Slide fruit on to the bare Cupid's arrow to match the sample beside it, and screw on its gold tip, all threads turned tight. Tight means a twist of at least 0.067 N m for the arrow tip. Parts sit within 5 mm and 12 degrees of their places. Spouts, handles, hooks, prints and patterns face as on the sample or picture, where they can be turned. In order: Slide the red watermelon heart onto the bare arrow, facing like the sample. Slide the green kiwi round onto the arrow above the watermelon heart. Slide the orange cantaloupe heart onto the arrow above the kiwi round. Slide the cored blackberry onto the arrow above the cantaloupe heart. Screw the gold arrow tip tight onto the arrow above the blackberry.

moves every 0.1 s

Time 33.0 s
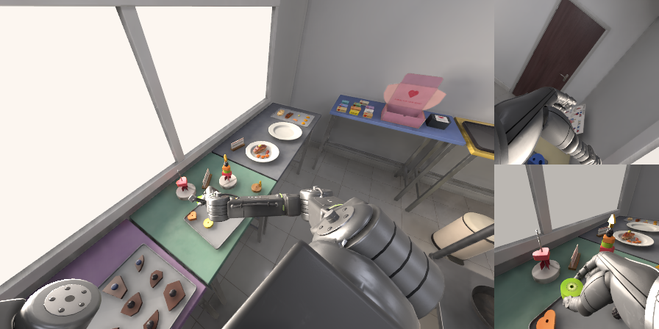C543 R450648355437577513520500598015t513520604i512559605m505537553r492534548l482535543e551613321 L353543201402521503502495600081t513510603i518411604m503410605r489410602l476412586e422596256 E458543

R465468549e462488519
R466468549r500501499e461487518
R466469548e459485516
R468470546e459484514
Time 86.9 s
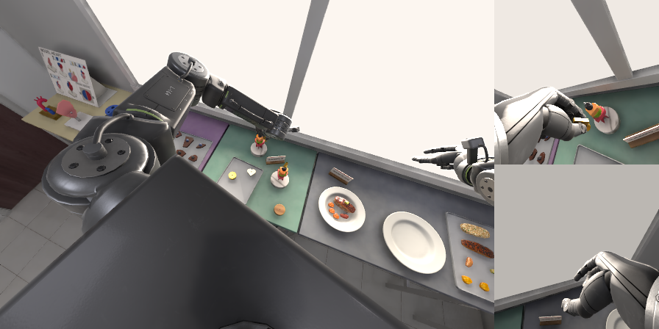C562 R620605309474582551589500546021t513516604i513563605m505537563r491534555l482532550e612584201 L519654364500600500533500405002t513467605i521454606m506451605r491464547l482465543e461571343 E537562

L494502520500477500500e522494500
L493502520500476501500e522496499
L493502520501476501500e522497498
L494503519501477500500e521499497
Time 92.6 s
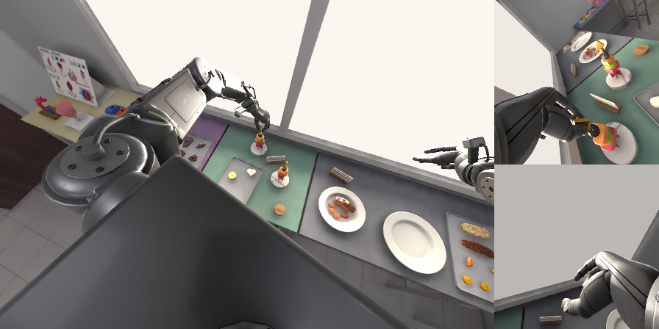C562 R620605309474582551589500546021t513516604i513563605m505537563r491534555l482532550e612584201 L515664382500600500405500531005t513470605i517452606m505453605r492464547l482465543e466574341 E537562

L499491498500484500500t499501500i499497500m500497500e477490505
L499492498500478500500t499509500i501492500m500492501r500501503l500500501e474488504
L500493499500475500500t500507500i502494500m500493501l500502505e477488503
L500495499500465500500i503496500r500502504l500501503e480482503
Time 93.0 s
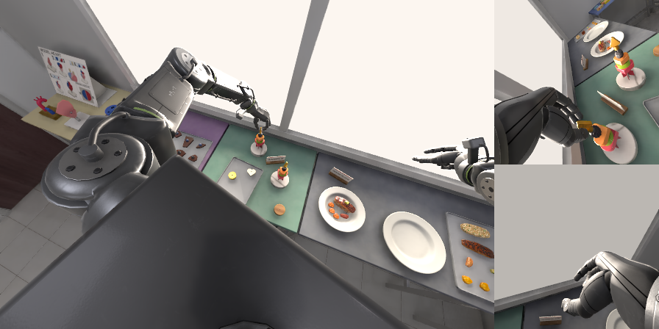C562 R620605309474582551589500546021t513516604i513563605m505537563r491534555l482532550e613584201 L515661382500600500400500509018t512476605i517445605m505446605r492465549l482466545e458569343 E537562

L501497499500455500500r500501504
L500499499500450500500r500501504l500500501
L500499499501450499500r500500504
L499499500501450499500r500500502e510486502
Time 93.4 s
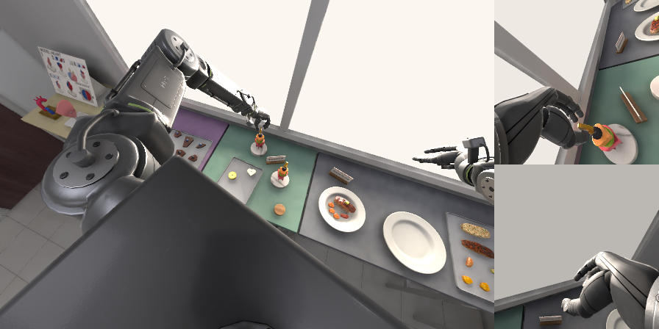C562 R620604309474582551589500546021t513516604i513563605m505537563r491534555l482532550e613584201 L516661382500600500410500455021t512478605i520444605m505444605r492466554l481467547e455561344 E537562

L499499501501447500500r500500501l501500501e504498500
L497500500500444501500l501500501e495515498
L496501498499443501500l500500501e493530496
L496501498499442501500l500500501e499534494
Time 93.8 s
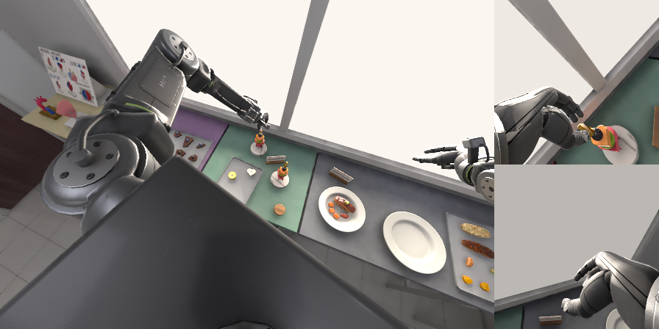C562 R620605309474582551589500546021t513516604i513563605m505537563r491534555l482532550e612584201 L516660383501600500456501410021t512478605i520444605m505444605r492466555l482467548e454563344 E537562

L497500499500442501500l500500501e516529495
L498499499500442501500
L499499499500442501500l500500501e540515496
L499499499500442500500
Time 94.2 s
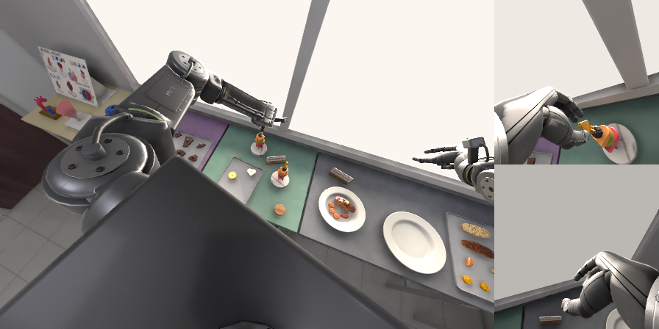C562 R620605309474582551589500546021t513516604i513563605m505537563r491534555l482532550e612584201 L515661383500600499524499403021t512478605i520444605m505444605r492466555l482467549e461572342 E537562

L499500499501442501500e551507491
L499502499501448501500e552506489
L500503499501459501500
L500506500501469500500e536513488
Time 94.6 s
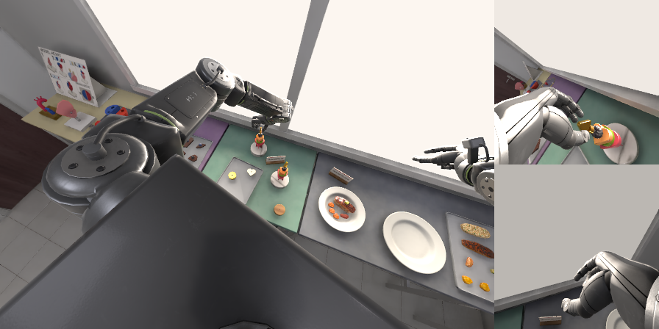C562 R620605309474582551589500546021t513516604i513563605m505537563r491534555l482532550e612584201 L514662382500600500577500436021t512478605i520444605m505444605r492466555l482467550e477574339 E537562

L499509499500474500500e531515486
L499507500500480500500e526513487
L499504499e517509491
hold
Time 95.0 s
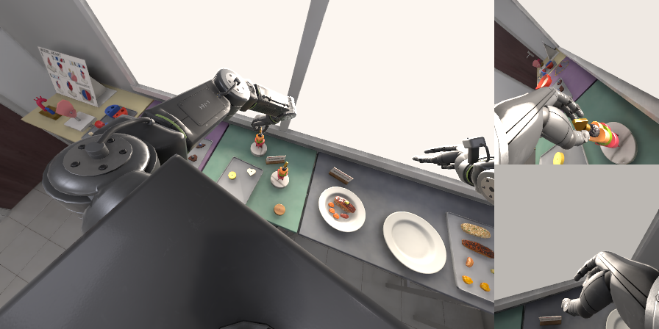C562 R619604309474582551589500546021t513516604i513563605m505537563r491534555l482532550e612584201 L514664382500600499591500458021t512478605i520444605m505444605r492466555l482467550e485578336 E537562

L499500499501499500500
L499499499
hold
hold
L499499499500499500500t500494500i500505500m500505500
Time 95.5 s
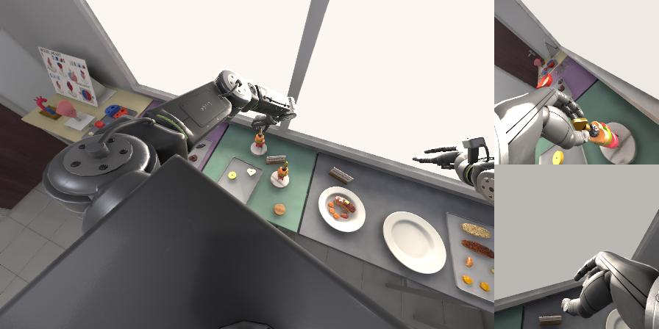C562 R620605309474582551589500546021t513516604i513563605m505537563r491534555l482532550e612584201 L515664382500600500591500459021t512478605i520444605m505444605r492466555l482467550e485578335 E537562

L499499499500497500500
L499499499500496500500t500495500i500505500m500505500
L498498499500495500500t500495500i500505500m500505500
L498499499500495500500t500495500i500505500m500505500
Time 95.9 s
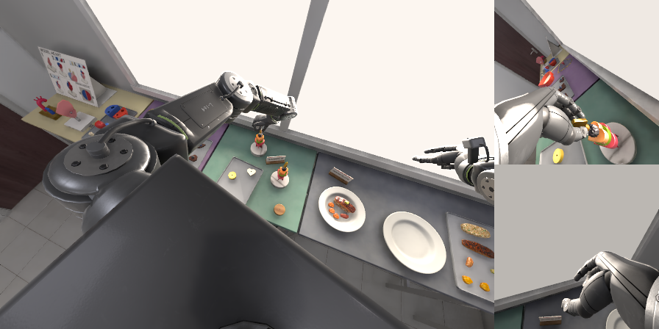C562 R619605309474582551589500546021t513516604i513563605m505537563r491534555l482532550e612584201 L515664383500600500593500462009t513471605i520450606m505450605r492466555l482467550e486579335 E537562

Lt500495500i500506500m500505500
L499500499500509500500t500499500i500504500m500505500
L499501499500529500500t501493498i499504499m500502499
L499502500500546500500t502481492i498509495m500507495r500500498l501500499
